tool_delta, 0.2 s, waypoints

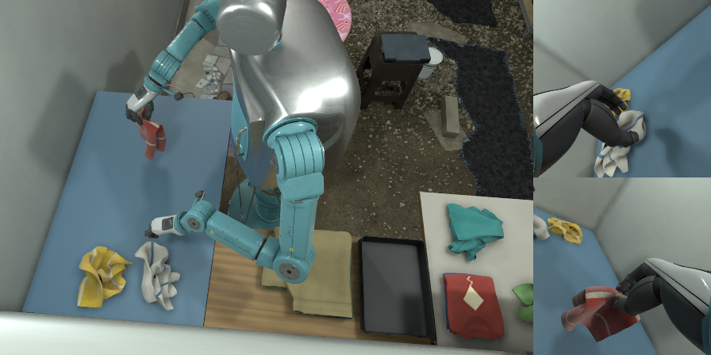R -407 990 648, -17 98 -11, -84 -20 -51, 5, tips 16 36 124, 22 55 127, 4 57 125. L -302 1070 278, -17 99 -2, 98 17 10, 48, tips 15 -15 125, 21 -78 126, 4 -78 126. Base. Camera 1213, 2 92 40, 100 -2 0

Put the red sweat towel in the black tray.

R504504499500500501495t503530486i497476488m500490495 L500500500500500500499t500500500i500500500m500500500 B500500500
